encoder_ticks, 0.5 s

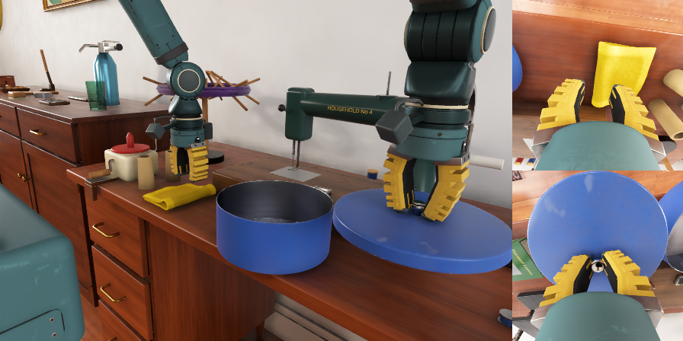R joints 10 34 -10 106 -23 37 -1, 517 -340 142, 0 0 -100, 0 100 0, 14. L joints -9 50 -10 105 -27 29 24, 538 137 73, 0 0 -100, 5 100 0, 38. Torso joints 102. Camera 90 -449 299, 72 63 -29, 66 -75 2
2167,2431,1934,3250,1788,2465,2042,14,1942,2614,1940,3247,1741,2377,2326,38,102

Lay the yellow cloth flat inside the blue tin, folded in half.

2167,2430,1934,3250,1788,2465,2042,3,1949,2674,1933,3223,1732,2340,2324,36,101
